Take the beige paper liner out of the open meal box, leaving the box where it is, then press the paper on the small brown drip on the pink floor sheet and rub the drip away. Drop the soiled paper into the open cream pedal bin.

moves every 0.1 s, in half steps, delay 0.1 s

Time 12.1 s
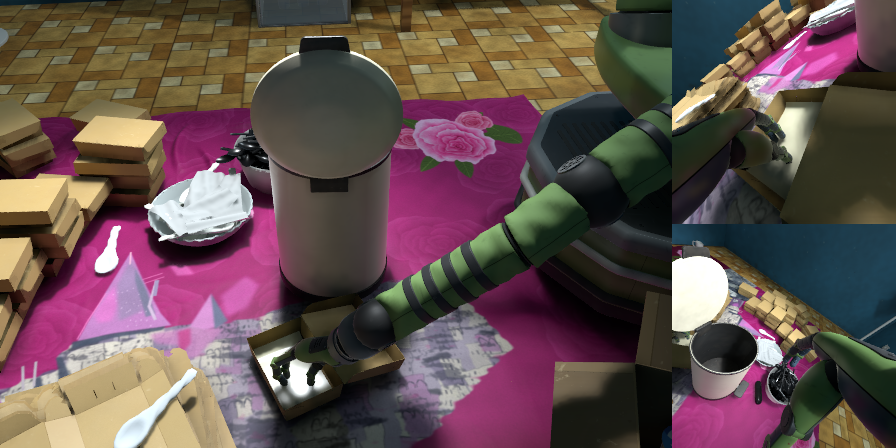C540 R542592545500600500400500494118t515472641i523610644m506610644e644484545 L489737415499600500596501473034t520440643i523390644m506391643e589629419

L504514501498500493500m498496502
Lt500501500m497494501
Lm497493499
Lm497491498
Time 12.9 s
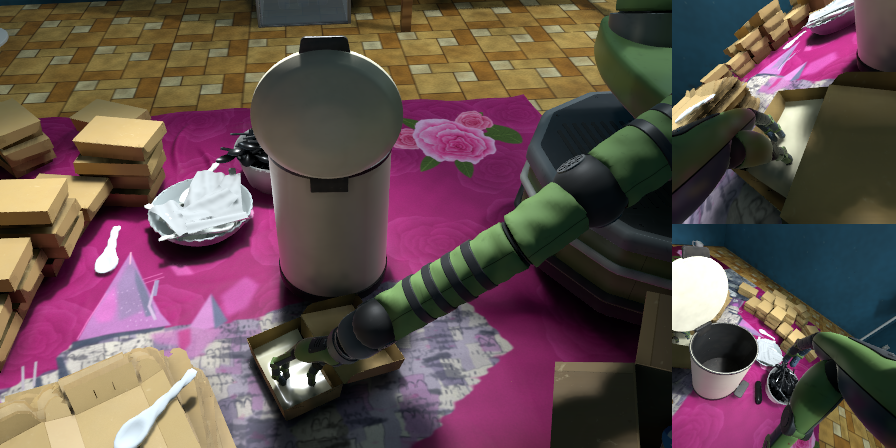C540 R542592546500600500400500494118t515472641i523610644m506610644e644484545 L489738415500600500596500472036t520441643i523389644m505388643e589629419

Lm501499501
L503510503m501502501
Lm501505501
L501512501t500501500
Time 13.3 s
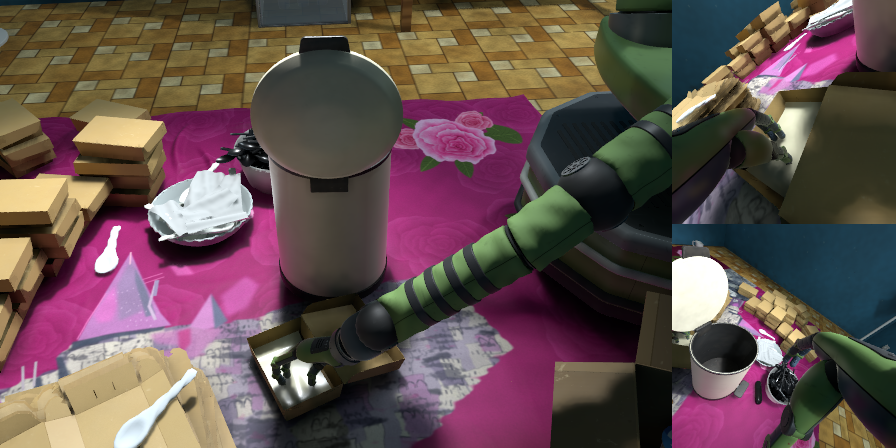C540 R542592546500600500400500494118t515472641i523610644m506610644e644484545 L489738415498600500596502472037t520440643i523390644m506386643e589628416

hold
hold
Lt500501500
Lt500502501
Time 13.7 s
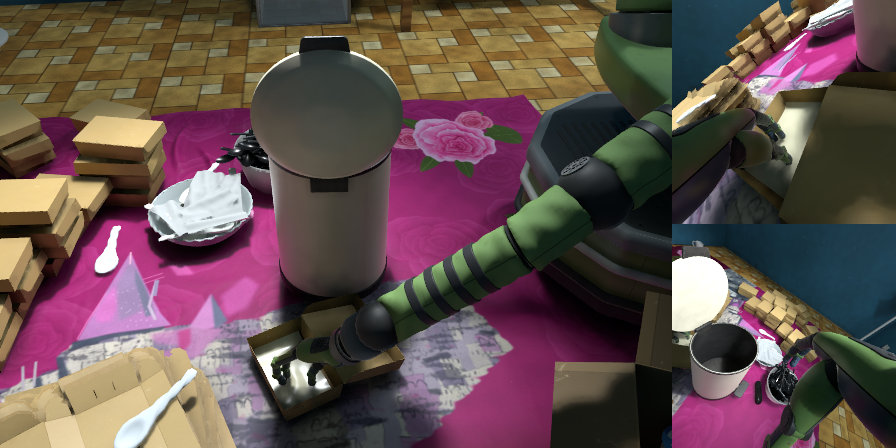C540 R542592545500600500400500494118t515472641i523610644m506610644e644484545 L489738415498600500596502473037t520440643i523390644m506387643e589628416

Lt499504501
Lt499505502
L503512500501500501500t499506502
L504512501502500504500t499506502
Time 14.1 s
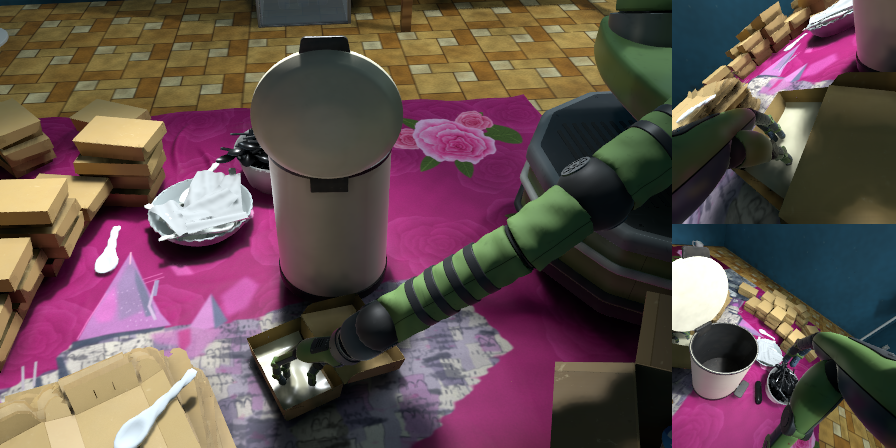C540 R542592546500600500400500494118t515472641i523610644m506610644e644484545 L489738415498600501596502473037t520441643i523390644m506388644e589628416

Lt499505501
L504514501t500502501
Lt500501500
L499504499500500500500t501499500
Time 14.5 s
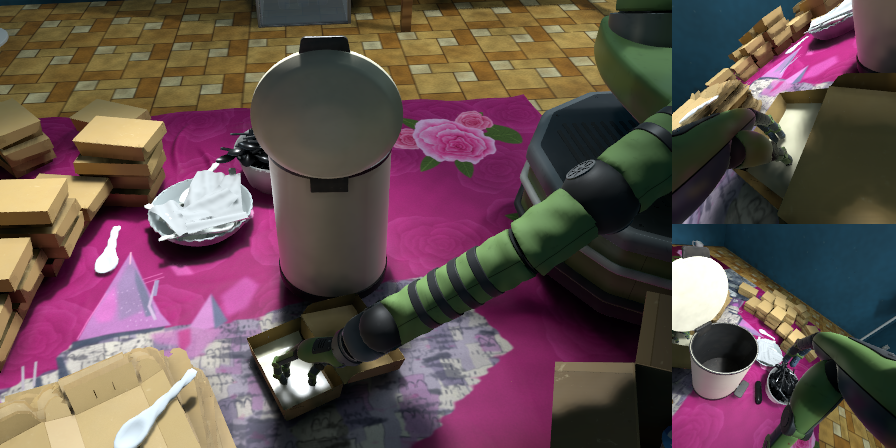C540 R542592546500600500400500494118t515472641i523610644m506610644e644484545 L489738415495600501596505473036t520441643i523390644m506389644e590628413

Lt501496499
L497504500t501496499
Lt500499500
Lt499502501
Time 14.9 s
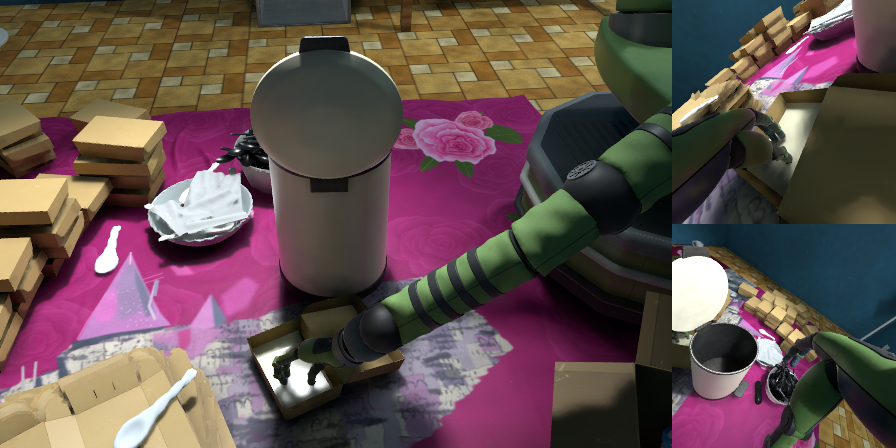C540 R542592545500600500400500494118t515472641i523610644m506610644e645484545 L489738415495600501596505473033t521438642i523390644m506389644e590627413

L499506499t499503501
L499510499t499503501
L499514499500500503500t499505500
L500516500t500503499
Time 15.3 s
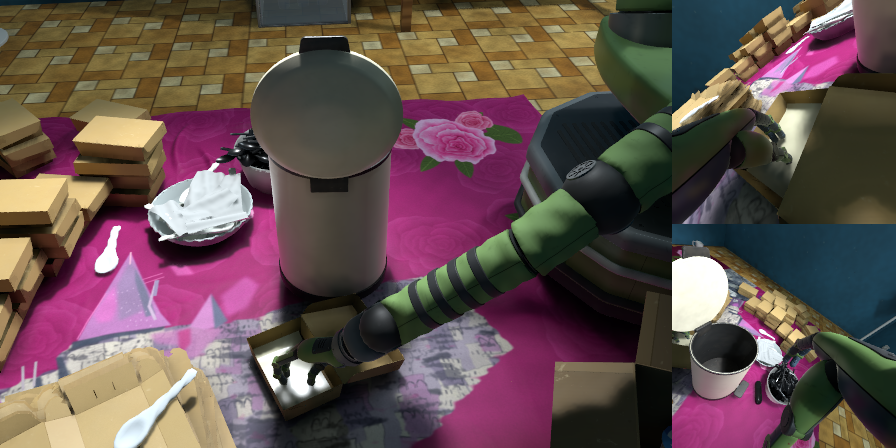C540 R542592545500600500400500494118t515472641i523610644m506610644e645484545 L489738415495600501596505473035t520439643i523390644m506389644e590628414

Lt500500498
Lt500501500
L500510500t499504502
Lt498512504
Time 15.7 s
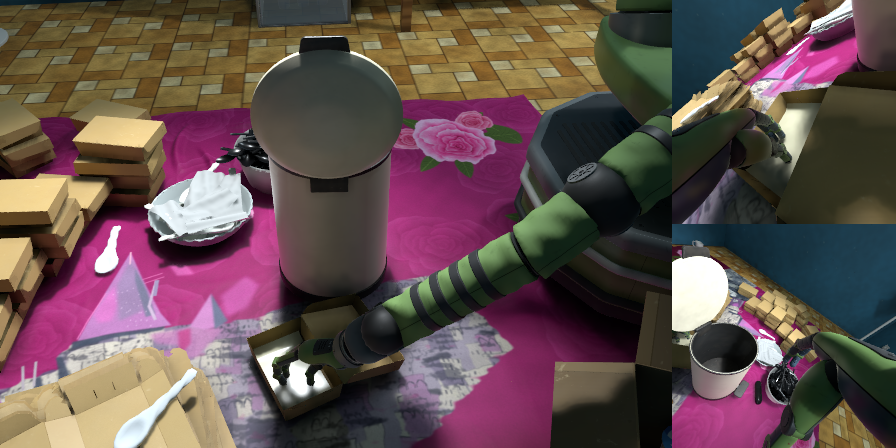C540 R542592546500600500400500494118t515472641i523610644m506610644e644484545 L489738415494600502596507473034t520439641i523390644m506389644e591629414

Lt497516505
Lt497518505
Lt497518505
hold
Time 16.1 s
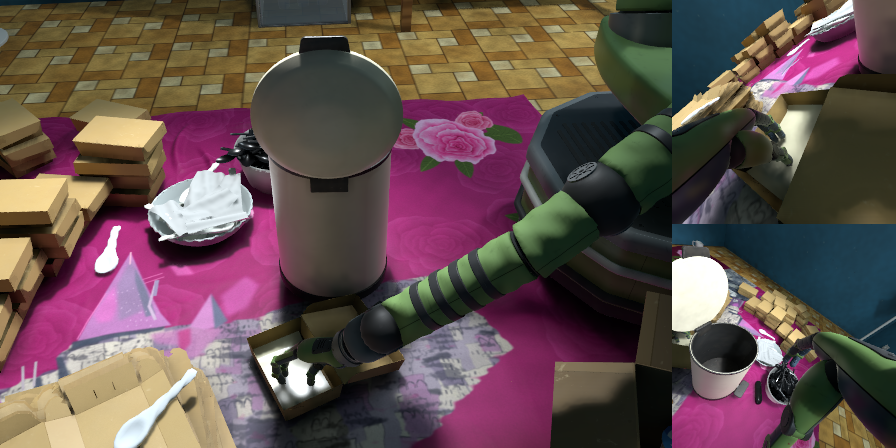C540 R542592546500600500400500494118t515472641i523610644m506610644e644484545 L488737415493600502596507473039t520444644i523390644m506390644e590628414

L506516500498500496500t498508502
L506518500497500492500t500497499
L503516500497502489500t501490497
L503512500497502489500t501490496
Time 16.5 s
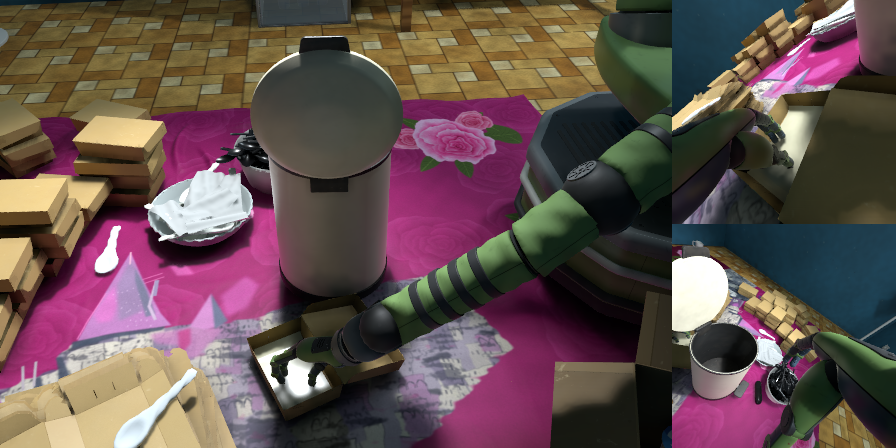C540 R542592545500600500400500494118t515472641i523610644m506610644e644484545 L488737415495600501596505473038t520443644i523390644m506390644e590628415

Lt501490496
Lt502491496
Lt500501500
Lt499507502
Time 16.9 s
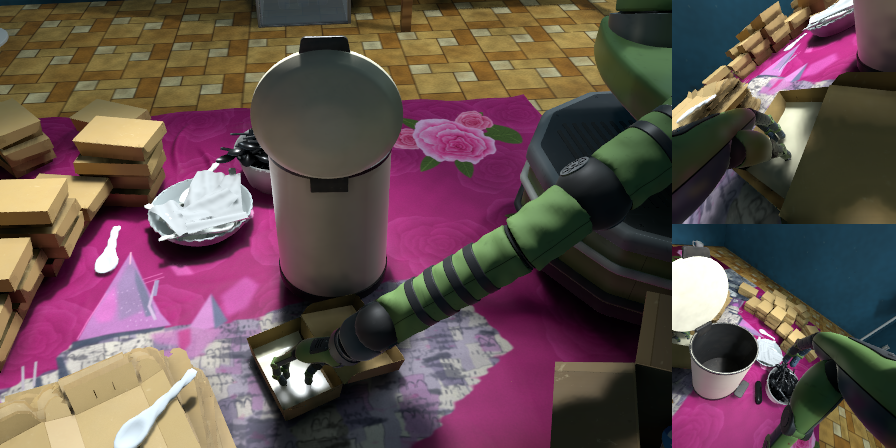C540 R542592545500600500400500494118t515472641i523610644m506610644e645484545 L489738415498600500596502472027t521432640i523390644m506389643e589629417

Lt498508503
Lt499505502
hold
Lt500503501
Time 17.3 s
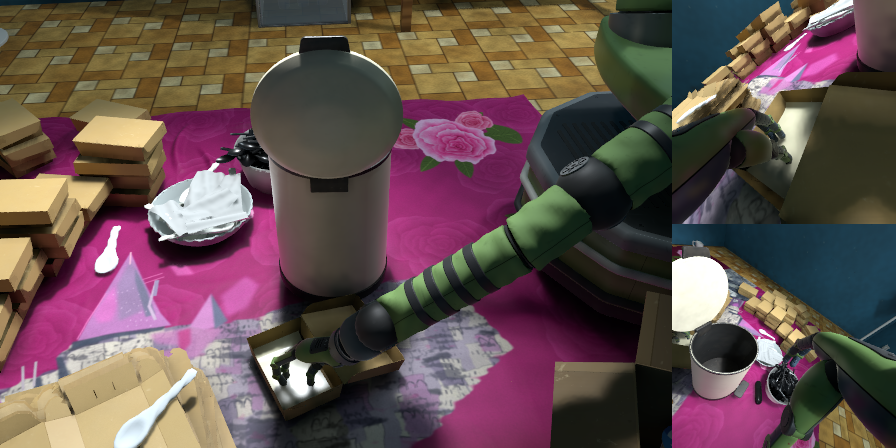C540 R542592545500600500400500494118t515472641i523610644m506610644e645484545 L489738415498600500596502472034t520439643i523390644m506390643e589629417

Lt499504501i500505500m500505500
Lt499506502i501514502m500518501
Lt499507502i501514501m500518500
Lt499507502i500512501m500517500
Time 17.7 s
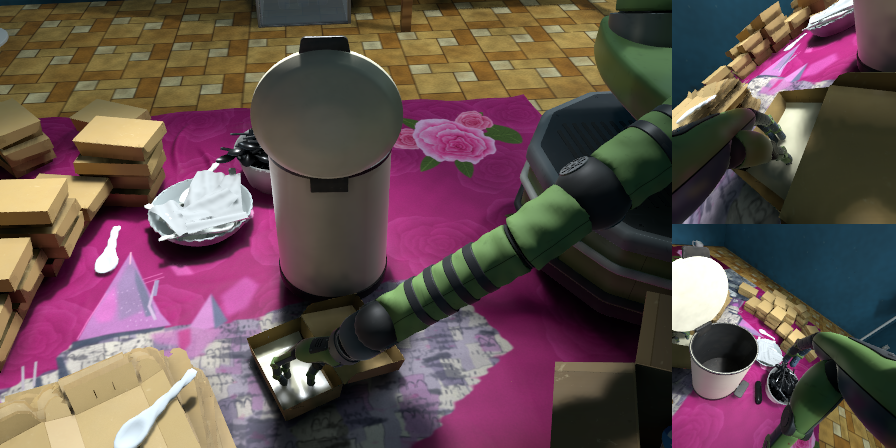C540 R542592546500600500400500494118t515472641i523610644m506610644e644484545 L489737415498600500596502472029t520442644i523397645m506398644e589629417

Lt500502501i500510500
Lt500498499i499509499m500504500
Lt501492497i499509499
Lt502489496
